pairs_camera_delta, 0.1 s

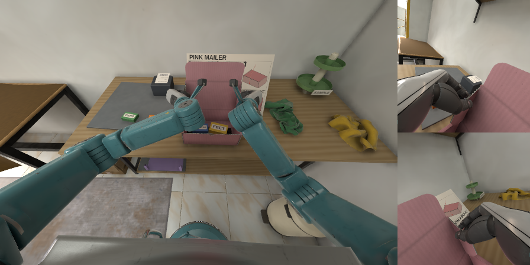R 169 -152 544, -27 -35 90, 95 -25 18, 1, tips 18 42 125, 21 60 127, 4 57 126. L -55 -158 548, 32 -34 88, 93 29 -22, 0, tips 17 -39 124, 21 -55 127, 4 -53 125. Base. Head 2 53. Camera 541, 0 -61 -79

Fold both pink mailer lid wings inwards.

R: position x=-4 y=+14 z=-3 rotation rx=+1.6 ry=-0.6 rz=-0.8 grip=-1 thumb thumb_x=-4 thumb_y=+8 thumb_z=-4 index index_x=+0 index_y=-12 index_z=-4 middle middle_x=+0 middle_y=-7 middle_z=-4 | L: position x=+7 y=+14 z=-2 rotation rx=+1.4 ry=+1.1 rz=+1.1 grip=-1 thumb thumb_x=-1 thumb_y=-11 thumb_z=-3 index index_x=-1 index_y=+10 index_z=-4 middle middle_x=+0 middle_y=+0 middle_z=+0
